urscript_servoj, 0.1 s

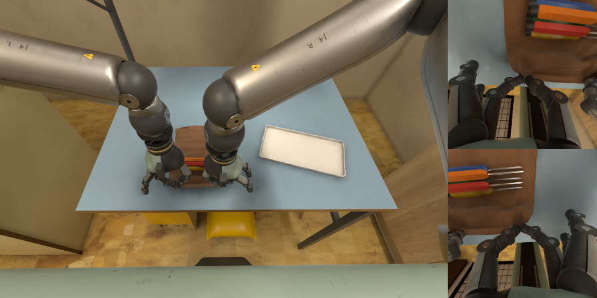R joints 113 8 -115 122 -60 5 -68, 380 1 49, 5 2 -100, -1 -100 -2, 0, tips 0 -12 145, 23 78 145, 0 4 146, -23 78 145. L joints 111 33 -119 127 -64 13 -90, 376 137 48, -15 -3 -99, 0 -100 3, 0, tips 0 13 146, 23 -79 145, 0 -4 147, -23 -77 145. Torso joints 677. Base. Camera 127 0 572, 57 -1 -82, -1 -100 0
servoj([1.9686, 0.1312, -2.0074, 2.1261, -1.0472, 0.0934, -1.1895]) # right
rq_move(255) # right
set_thumb([0.000, -0.012, 0.145]) # right
set_index([0.023, 0.078, 0.145]) # right
set_middle([0.000, 0.004, 0.146]) # right
set_ring([-0.023, 0.078, 0.145]) # right
servoj([1.9415, 0.5758, -2.0743, 2.2088, -1.1250, 0.2259, -1.5645]) # left
rq_move(255) # left
set_thumb([0.000, 0.013, 0.146]) # left
set_index([0.023, -0.079, 0.145]) # left
set_middle([0.000, -0.004, 0.147]) # left
set_ring([-0.023, -0.077, 0.145]) # left
set_torso([0.677])
set_base([0.000, 0.000, 0.0000])

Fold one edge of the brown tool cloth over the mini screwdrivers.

servoj([1.9902, 0.1696, -1.9954, 2.0587, -1.0489, 0.1941, -1.2759]) # right
rq_move(254) # right
set_thumb([0.000, 0.017, 0.129]) # right
set_middle([0.000, -0.032, 0.118]) # right
servoj([1.9652, 0.5666, -2.0627, 2.1109, -1.1514, 0.3433, -1.6421]) # left
rq_move(254) # left
set_thumb([0.000, -0.003, 0.139]) # left
set_middle([0.000, 0.016, 0.136]) # left
set_base([0.000, 0.000, -0.0002])
